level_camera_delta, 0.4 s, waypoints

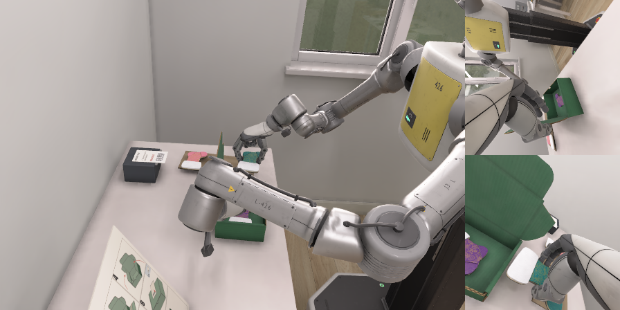R 100 693 1088, -3 100 0, -99 -3 16, 46, tips 13 19 134, 25 81 136, 7 81 135, -11 47 60. L 0 626 735, -33 67 66, -89 0 -45, 22, tips 15 -32 134, 25 -70 135, 6 -69 135, -11 -71 132. Base. Camera 1598, 3 53 85, 100 -6 0

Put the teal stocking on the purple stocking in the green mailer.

R487500394500499499485t500515497i499492499m500493498r500500500 L500501499500500500499t500500500i500500500m500500500 B500500500
